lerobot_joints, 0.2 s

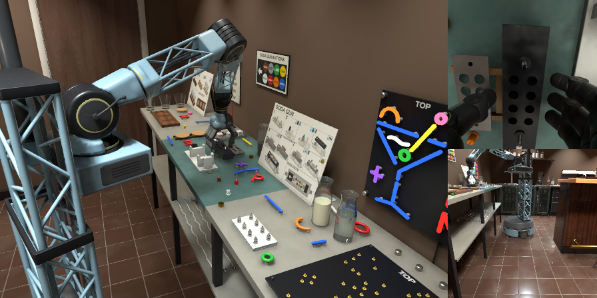R joints 7 68 47 83 -57 54 -103, 783 271 951, 0 0 -100, -93 36 0, 72, tips 0 -49 176, 30 47 178, 0 46 178, -30 46 178. Torso joints 681. Base. Camera -242 -886 1554, 62 69 -37, 74 -67 0
{"j1.pos": 7.3, "j2.pos": 68.2, "j3.pos": 46.7, "j4.pos": 83.0, "j5.pos": -56.6, "j6.pos": 54.1, "j7.pos": -103.2, "grip.pos": 47, "thumb_x.pos": 0.0, "thumb_y.pos": -49.2, "thumb_z.pos": 175.9, "index_x.pos": 30.3, "index_y.pos": 46.5, "index_z.pos": 178.0, "middle_x.pos": 0.0, "middle_y.pos": 46.4, "middle_z.pos": 178.1, "ring_x.pos": -30.3, "ring_y.pos": 46.3, "ring_z.pos": 178.0, "t1.pos": 680.7, "forward.pos": 0.0, "left.pos": 0.0, "turn_left.pos": 0.0}

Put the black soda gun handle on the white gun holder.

{"j1.pos": 7.1, "j2.pos": 68.6, "j3.pos": 46.3, "j4.pos": 82.8, "j5.pos": -56.8, "j6.pos": 53.7, "j7.pos": -103.1, "grip.pos": 47, "thumb_x.pos": 0.0, "thumb_y.pos": -49.1, "thumb_z.pos": 175.9, "index_x.pos": 30.3, "index_y.pos": 46.4, "index_z.pos": 178.0, "middle_x.pos": 0.0, "middle_y.pos": 46.3, "middle_z.pos": 178.0, "ring_x.pos": -30.3, "ring_y.pos": 46.4, "ring_z.pos": 178.0, "t1.pos": 680.8, "forward.pos": 0.1, "left.pos": 0.0, "turn_left.pos": 0.0}
